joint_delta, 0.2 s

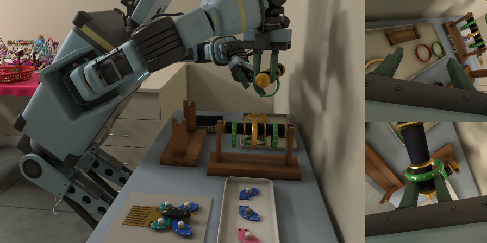R joints 154 36 -92 77 -72 108 153, 582 -246 233, 0 0 -100, 94 -33 0, 29. L joints 122 47 -77 115 -98 42 42, 566 48 130, 39 -74 -54, -60 -65 46, 83. Torso joints 232. Base. Camera 530 -1178 431, -16 93 -33, 99 17 -2

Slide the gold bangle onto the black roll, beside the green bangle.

R500500500500500500500489 L479570484517530471260500 B500500500
